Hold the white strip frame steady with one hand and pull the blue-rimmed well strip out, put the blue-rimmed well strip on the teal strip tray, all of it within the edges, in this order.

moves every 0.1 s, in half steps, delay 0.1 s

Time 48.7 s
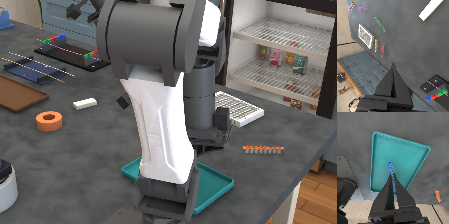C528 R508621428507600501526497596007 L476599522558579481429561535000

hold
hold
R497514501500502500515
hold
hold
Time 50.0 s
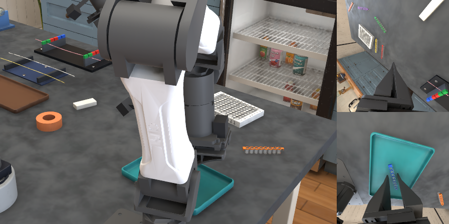C528 R508622427507600500527498596022 L476599522558579481429561535000

R513406522
R514420523
R514440523
R509468515
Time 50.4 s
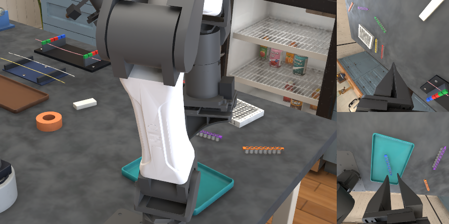C528 R510606431507600502527496596022 L476599522558579481429561535000

hold
hold
hold
hold
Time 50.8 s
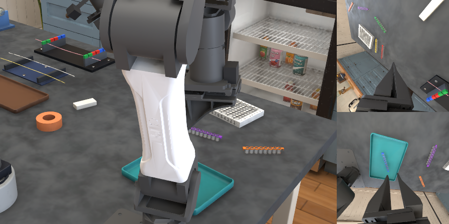C528 R511602433507600502527496596022 L476599522558579481429561535000

hold
hold
hold
hold
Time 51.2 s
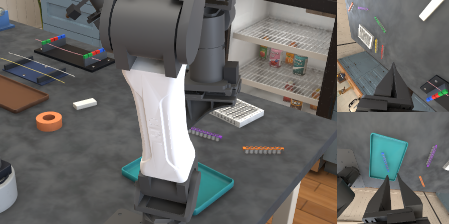C528 R511602433507600502527496596022 L476599522558579481429561535000

hold
hold
hold
hold
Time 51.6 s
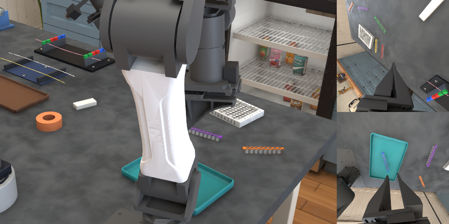C528 R511602433507600502527496596022 L476599522558579481429561535000

done
